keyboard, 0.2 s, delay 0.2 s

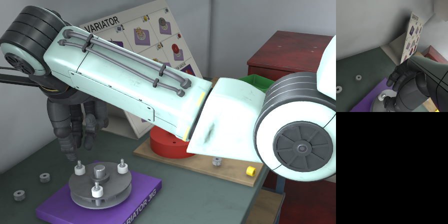R -165 365 618, 0 100 0, 18 0 98, 24, tips 20 35 148, 31 77 149, 8 77 149, -13 48 79. Camera 1278, 0 43 90, 100 0 0

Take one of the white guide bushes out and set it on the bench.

> a1 f1 z2
